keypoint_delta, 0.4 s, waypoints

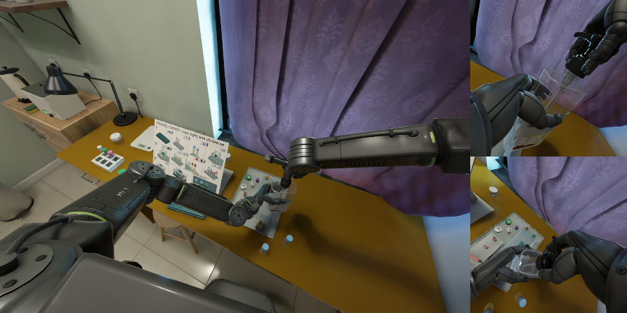R 171 482 309, -10 97 -21, 43 23 88, 26, tips 10 20 104, 20 58 105, 6 59 105, -9 36 47, -18 35 43. L 175 569 305, 97 24 -4, -6 4 -100, 43, tips 14 -14 105, 17 -71 107, 3 -69 106, -11 -69 102, -23 -70 92. Base. Head 14 49. Camera 1530, 0 75 66, 100 0 0

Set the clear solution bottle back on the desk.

R500500500501500504498498495t500499500i500501500m500501500r500500500l501499501 L500500499501499518498500488t502468489i500508500m501516497r500504500l499501500 B500500500 E499500
